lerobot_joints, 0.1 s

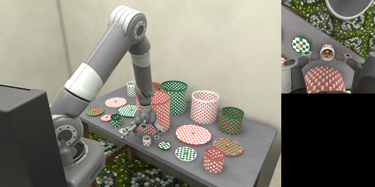R joints 36 39 26 119 -43 35 -96, 511 -115 39, 0 -1 -100, -21 98 -1, 40, tips 0 -34 158, 30 125 157, 0 29 160, -30 125 157. Torso joints 773. Base. Camera -372 -455 718, 84 35 -41, 37 -93 -3
{"j1.pos": 36.2, "j2.pos": 38.5, "j3.pos": 25.9, "j4.pos": 118.5, "j5.pos": -43.0, "j6.pos": 35.0, "j7.pos": -96.0, "grip.pos": 26, "thumb_x.pos": 0.0, "thumb_y.pos": -34.2, "thumb_z.pos": 157.7, "index_x.pos": 30.3, "index_y.pos": 124.8, "index_z.pos": 156.9, "middle_x.pos": 0.0, "middle_y.pos": 29.0, "middle_z.pos": 160.3, "ring_x.pos": -30.3, "ring_y.pos": 124.8, "ring_z.pos": 156.9, "t1.pos": 773.1, "forward.pos": 0.0, "left.pos": 0.0, "turn_left.pos": 0.0}

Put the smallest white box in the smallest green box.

{"j1.pos": 36.3, "j2.pos": 38.5, "j3.pos": 25.9, "j4.pos": 118.6, "j5.pos": -43.0, "j6.pos": 35.0, "j7.pos": -96.0, "grip.pos": 25, "thumb_x.pos": 0.0, "thumb_y.pos": -37.3, "thumb_z.pos": 158.6, "index_x.pos": 30.3, "index_y.pos": 124.4, "index_z.pos": 157.2, "middle_x.pos": 0.0, "middle_y.pos": 24.1, "middle_z.pos": 160.3, "ring_x.pos": -30.3, "ring_y.pos": 124.4, "ring_z.pos": 157.2, "t1.pos": 773.2, "forward.pos": 0.0, "left.pos": 0.0, "turn_left.pos": 0.0}
